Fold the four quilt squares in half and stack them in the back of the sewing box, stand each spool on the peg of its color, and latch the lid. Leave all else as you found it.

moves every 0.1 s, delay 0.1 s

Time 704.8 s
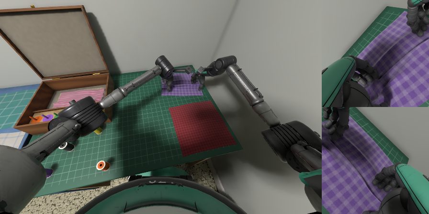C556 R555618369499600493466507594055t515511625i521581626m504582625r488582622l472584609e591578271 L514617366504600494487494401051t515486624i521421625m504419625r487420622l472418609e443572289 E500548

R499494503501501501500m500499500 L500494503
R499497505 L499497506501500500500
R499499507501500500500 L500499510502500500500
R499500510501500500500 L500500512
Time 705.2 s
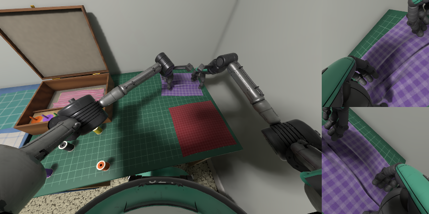C556 R555616371498600494467506594055t515512625i521581626m504582625r488582622l472584609e590578273 L514615368504600495486496401051t515486624i521420625m504420625r487420622l472418609e444571290 E500548

R498500511502500500500 L499500513501500500500
R499499510 L498500512502500501500
R499500507 L499500509
R499502505501500501500 L500501505
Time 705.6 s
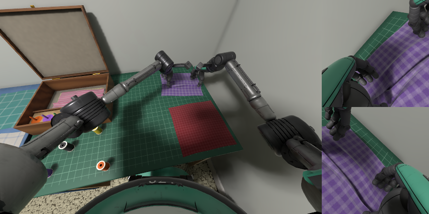C556 R554616375498600495467504594055t515512625i521581626m504582625r488582622l472584609e587577275 L513615373503600497486498401051t515486624i521420625m504420625r487420622l472418609e447569291 E500548

R500505503 L500504503501500500500
R500506501501500500500 L499506501
R500506500 L499506500
R500504500 L500504500
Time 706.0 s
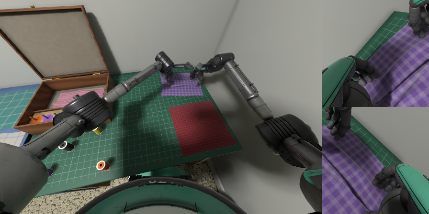C556 R554617376498600496467503594055t515512625i521581626m504582625r488582622l472584609e587577275 L513617375503600498486499401051t515486624i521420625m504420625r487420622l472418609e447569290 E500548

hold
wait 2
Rt500500499
L499501500
R500501500
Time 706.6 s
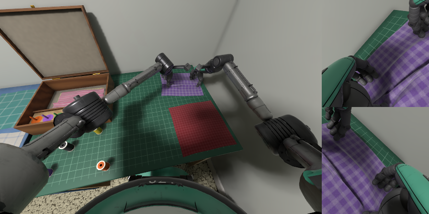C556 R554619376498600496467503594055t515512624i521581626m504582625r488582622l472584609e587577275 L513618375503600498486499401051t515486624i521420625m504420625r487420622l472418609e447570290 E500548

R500502500 L500502500
L500502500
R499502499 L500502499
Rt499499501 L500502499
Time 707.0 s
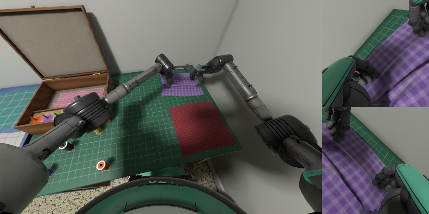C556 R554619376498600497467502594054t515512624i521581626m504582625r488582622l472584609e587578275 L513619375503600499486499401051t515486624i521420625m504420625r487420622l472418609e447570290 E500548

L500503500
R500502500 Lm500500501
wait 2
R500503500m500500501
Ri500501499
hold
Rm501500501
